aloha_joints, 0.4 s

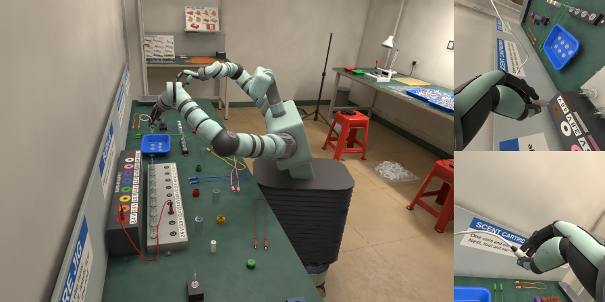R joints 140 67 -78 111 84 -100 128, 634 -106 345, 61 14 -78, 78 -28 56, 7, tips 13 29 104, 20 48 105, 5 49 105. L joints 118 74 -61 86 119 -82 -3, 681 216 259, 40 19 -89, -48 88 -3, 4, tips 13 -32 105, 20 -49 105, 5 -48 106. Torso joints 69. Base. Camera 325 1381 747, 3 -89 -45, -100 -6 5
[2.052, 1.289, -1.057, 1.497, 2.071, -1.423, -0.059, 0.06, 0.013, -0.032, 0.105, 0.020, -0.049, 0.105, 0.005, -0.048, 0.106, 2.447, 1.177, -1.360, 1.939, 1.463, -1.749, 2.231, 0.08, 0.013, 0.029, 0.104, 0.020, 0.048, 0.105, 0.005, 0.049, 0.105, 0.069, 0.000, 0.000, 0.000]

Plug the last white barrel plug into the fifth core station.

[1.899, 1.159, -1.008, 1.149, 2.084, -1.330, -0.421, 0.00, 0.014, -0.043, 0.101, 0.019, -0.043, 0.103, 0.005, -0.042, 0.103, 2.290, 1.057, -1.377, 1.809, 0.900, -1.497, 2.292, 0.00, 0.015, 0.044, 0.099, 0.019, 0.040, 0.102, 0.005, 0.043, 0.103, 0.070, 0.000, 0.000, 0.000]
